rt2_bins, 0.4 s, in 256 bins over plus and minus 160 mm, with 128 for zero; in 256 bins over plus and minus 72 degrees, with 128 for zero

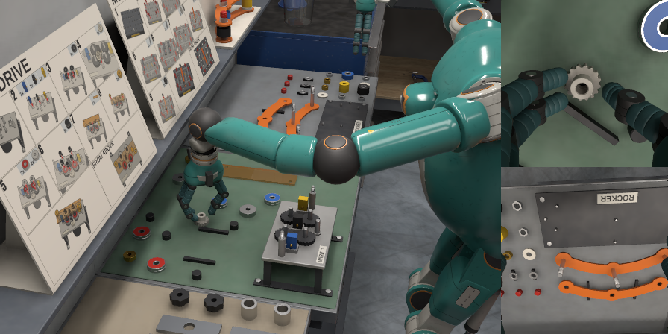R 321 -296 253, 0 0 -100, -1 100 0, 126, tips 0 -75 146, 12 74 147, -12 74 147. L 615 303 32, 8 -6 -99, -81 -59 -3, 27, tips 0 23 146, 12 -21 147, -12 -21 147. Base. Camera 216 1522 919, 20 -83 -52, -97 -23 0

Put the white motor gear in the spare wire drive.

0 128 128 128 128 128 128 0 128 128 128 128 128 128 128 128 128 128 128 123 128 128 128 200 128 128 128 128 128 128 128 128 128 128 128 128
